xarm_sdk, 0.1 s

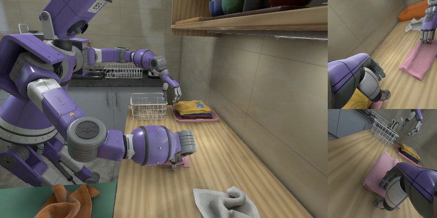R 539 -185 17, -2 11 -99, 5 99 11, 33, tips 15 23 124, 21 71 125, 4 71 125, -12 72 121. L 551 185 168, -5 -9 -99, -85 52 0, 35, tips 15 -22 124, 21 -72 125, 4 -71 125, -13 -72 122. Base. Camera 449 -821 528, 6 92 -38, 100 -5 4
right.set_servo_cartesian([539.4, -184.8, 17.4, 173.7, -1.7, 177.3])
right.set_gripper_position(291)
right.move_thumb(15.0, 22.8, 124.2)
right.move_index(20.8, 70.6, 125.1)
right.move_middle(4.0, 70.8, 124.9)
right.move_ring(-12.3, 71.8, 121.4)
left.set_servo_cartesian([550.5, 185.0, 167.5, -179.9, -5.8, -121.5])
left.set_gripper_position(306)
left.move_thumb(14.9, -22.0, 124.2)
left.move_index(21.2, -71.6, 125.2)
left.move_middle(4.0, -71.5, 125.2)
left.move_ring(-12.7, -72.0, 121.8)
base.move(0.0, 0.0, 0.0)

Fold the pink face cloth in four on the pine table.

right.set_servo_cartesian([539.2, -185.2, 15.2, 173.9, -1.8, 177.2])
right.set_gripper_position(232)
right.move_thumb(15.0, 26.8, 124.2)
right.move_index(20.8, 66.6, 125.0)
right.move_middle(4.0, 66.8, 124.9)
right.move_ring(-12.3, 66.8, 121.4)
left.set_servo_cartesian([550.9, 184.8, 167.2, -179.9, -5.8, -121.6])
left.set_gripper_position(308)
left.move_thumb(14.8, -21.3, 124.3)
left.move_index(21.2, -71.9, 125.2)
left.move_middle(3.8, -71.7, 125.1)
left.move_ring(-12.4, -72.4, 122.4)
base.move(0.1, 0.1, 0.0)
